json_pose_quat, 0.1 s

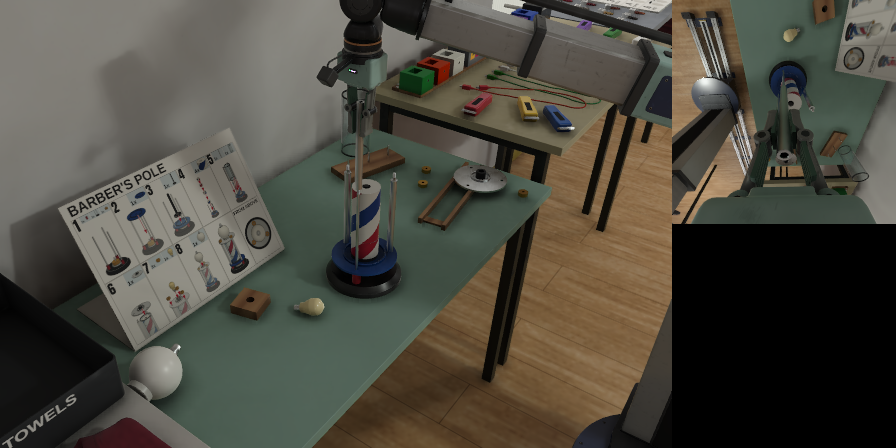R 343 -676 384, 0 -1 -100, -1 -100 1, 13. Base. Camera 1225 -81 893, -67 -49 -56, -59 80 0
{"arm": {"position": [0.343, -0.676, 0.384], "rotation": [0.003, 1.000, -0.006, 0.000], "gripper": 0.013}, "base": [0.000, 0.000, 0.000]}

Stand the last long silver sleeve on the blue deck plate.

{"arm": {"position": [0.343, -0.676, 0.377], "gripper": 0.007}}
